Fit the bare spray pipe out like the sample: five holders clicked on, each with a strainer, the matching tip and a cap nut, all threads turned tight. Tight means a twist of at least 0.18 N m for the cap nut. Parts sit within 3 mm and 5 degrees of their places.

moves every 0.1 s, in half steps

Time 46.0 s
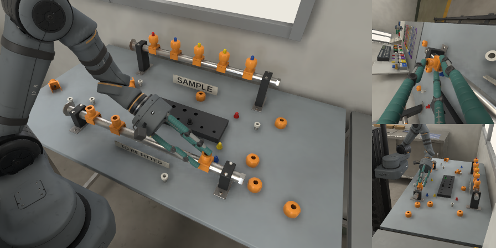C545 R512628351577549459438543434043e436538363

R498494500500500498511
hold
hold
hold
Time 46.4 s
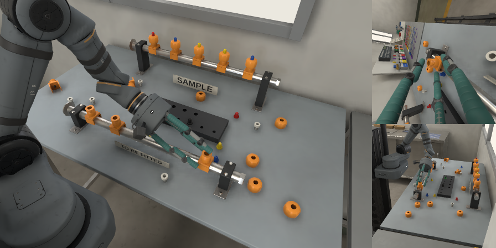C545 R512626350578548459439544435055e436538363

hold
R500502500
R500494500
R500482500
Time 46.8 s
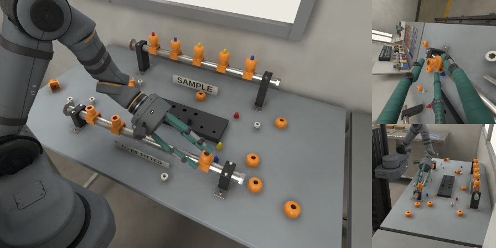C545 R512626351578548459439544434054e436538362

R495474507500500502500
R487468520501498506500
R474472542502498512500
R458488567505498519500
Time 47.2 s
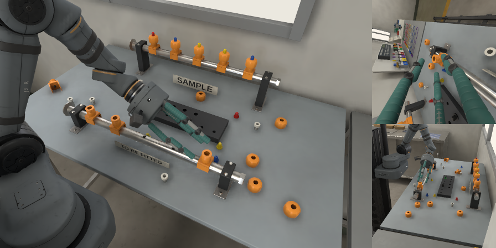C545 R509620355576552461437541434054e430533359

R448500585506496525490
R444504594506494527500
R442506594509494529500
R440504594509494529500
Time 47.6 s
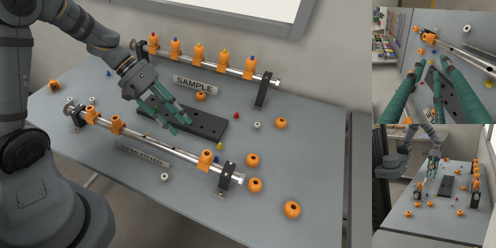C545 R497620375565568466432532433044e425532362

R440504594509494529500
R440506594509494529500
R442504594508494527500
R442504594510492527500
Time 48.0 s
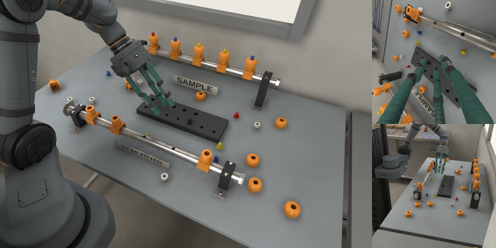C545 R484620396551582473430521432044e425533368

R440504594510492529500
R439504592510492529500e508520537
R442504594510492527500
R440502594512492526500
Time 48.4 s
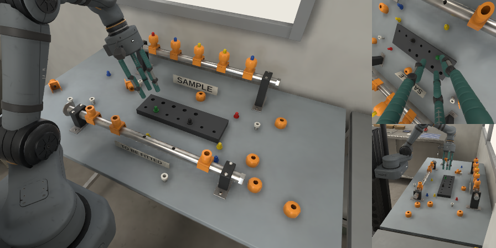C545 R471621417534592482431512429044e427537376

R442502594512492526500
R442504594512492526500
R440504594512492528500
R441502592512492526500
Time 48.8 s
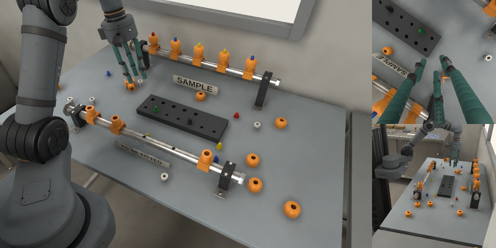C545 R457621437516598491433504425044e431543387

R448508583512494524500
R458520569511496521500
R469532551508496515500
R483540531505498507500
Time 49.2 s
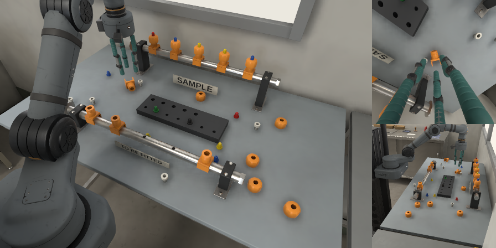C545 R448625453502600498437500423044e434551396

R492538513503500504500
R499526504502500502500
R502512502
R502504500
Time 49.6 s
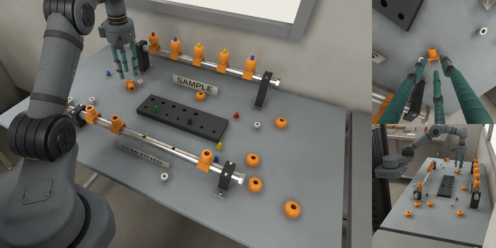C545 R447631455500600500437500422044e434553397

hold
hold
hold
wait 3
R500504498
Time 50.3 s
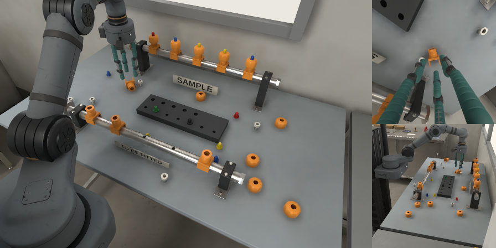C545 R447631454500600500437500423044e434553397

R501512496
R503524493e493506497
R505534491
R505536491
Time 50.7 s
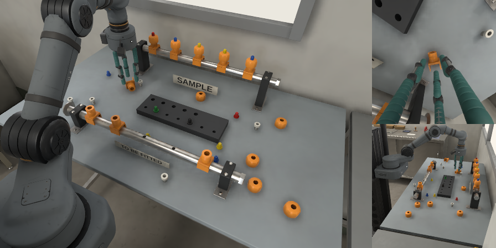C545 R447637453500600500437500422044e433554396

R503534493
R502528498
R500524500500500500484
R500514500
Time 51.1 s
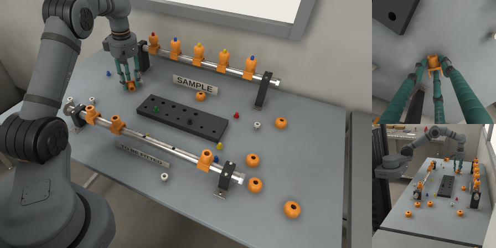C545 R448643452500600500437500422040e433555397

R500506500
R500502500
hold
hold
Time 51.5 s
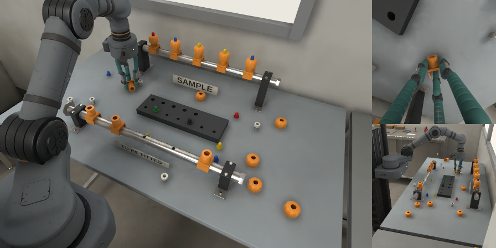C545 R448643452500600500437500423032e433555397

R500496500
R500490498500498500500
R499488496500486500500
R497490490500470500500
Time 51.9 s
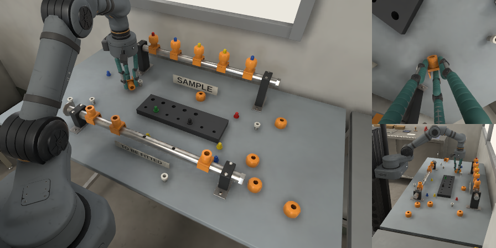C545 R448641452500600500443500418032e433554396

R494494487500456500500
R492498485500448500500
R492502487500452500500
R495504491500464500500
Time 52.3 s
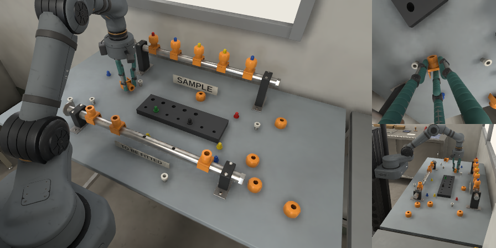C545 R446641449500600500476500403032e432551394

R497508492500478500500
R499512496500488500500
R500510498
hold
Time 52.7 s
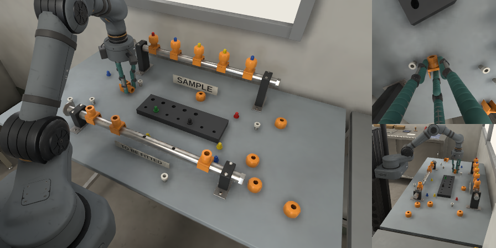C545 R446643448500600500484500401032e432550394

R500502500
hold
hold
R500502500500500500512
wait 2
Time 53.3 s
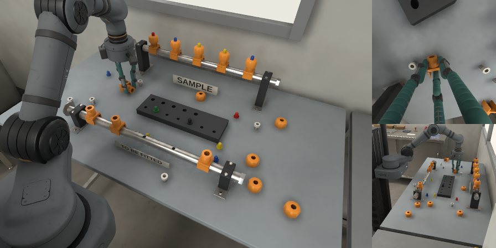C545 R446643448500600500484500401036e432550394

hold
hold
hold
R500492500
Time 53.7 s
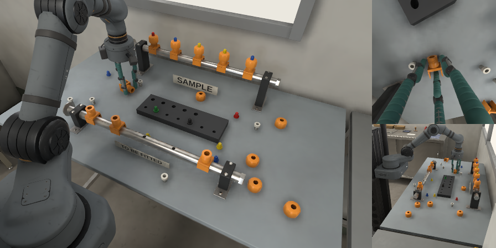C545 R446643448500600500484500401044e432550394

R500482500
R502464500500504500500
R502442500500512502500
R500440500501528504500
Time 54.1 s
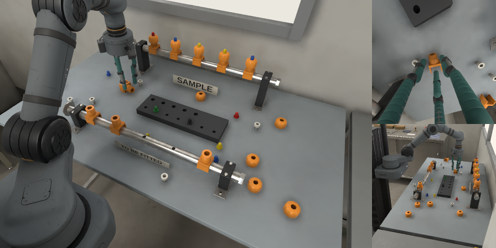C545 R446635448499600500479500402044e432548392

R502456500503552504500e498494488
R502478498501572506510e497500490
R500492498501582508500
R502500500501586508500
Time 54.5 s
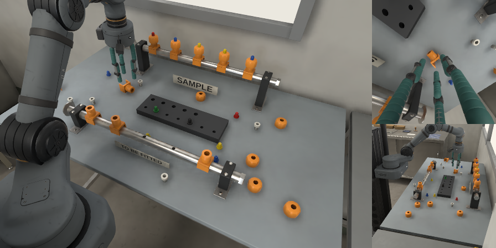C545 R446629448496600503435500424051e432547389

R504502497500588510500
R504500497498586512500
R504498497498586512500
R502500498498588512500
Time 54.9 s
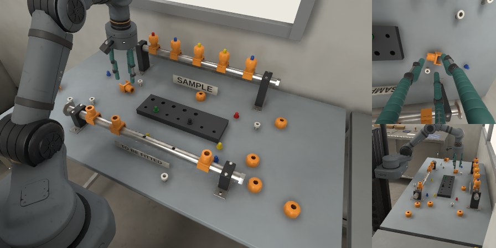C545 R447629447491599507402492481054e433546387

R502500498496588513500
R502500498494586513500e499510494
R504500499492586515500
R502500500492586515500
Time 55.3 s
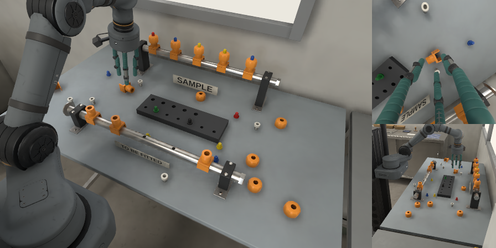C545 R447629447486599511413483546054e433548385

R504500497492586515500
R504500497493584517500
R502498498491584518500
R502500498489584518500
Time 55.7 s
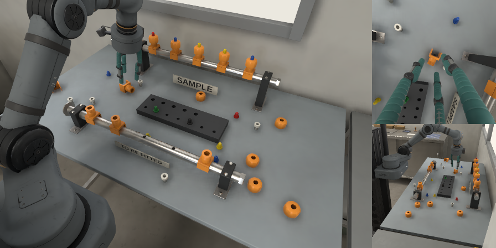C545 R448629446482597515463479590054e434548383

R502500498487584520500
R504500497487584520500
R504500497485584521500e503510493
R502498498485582523500
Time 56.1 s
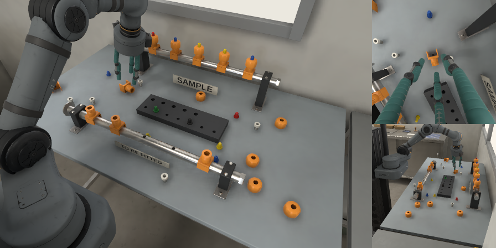C545 R448629446478596518528489595054e435549382

R502498498485582523500
R504500497483582523500
R504500497482582525500
R502500500480582525500
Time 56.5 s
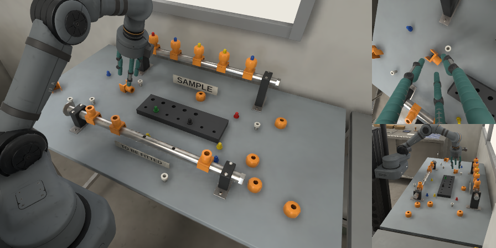C545 R449629445473594522580509560054e437549380

R502500498480582525500
R504500497480580527500
R504498497478578528500e510510497
R504500499476578528500
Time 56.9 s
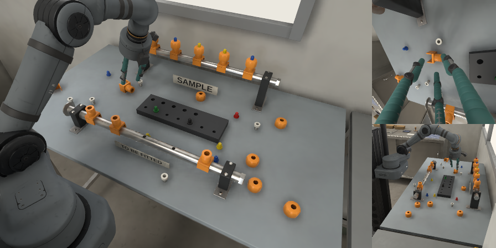C545 R450629445469592525595532500054e439550379

R502500498478574528500
R502500498479564523500
R502500498485550519500
R500500500490534514500
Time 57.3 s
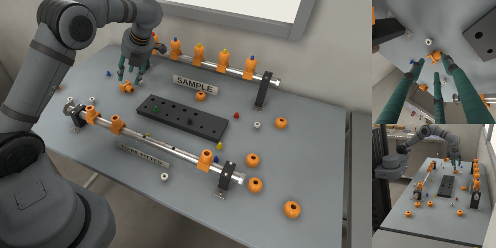C545 R450629444466590528575544451054e440551378

R500500500493518507500
R502500500496508503500
hold
hold
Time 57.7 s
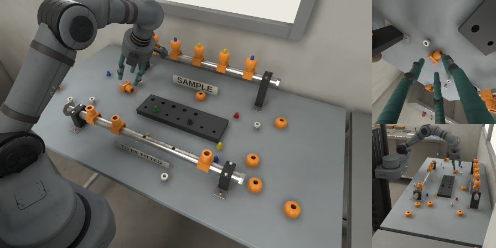C545 R450629444465589529569545443054e440551377

hold
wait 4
R498506500
R498514500
R496526501
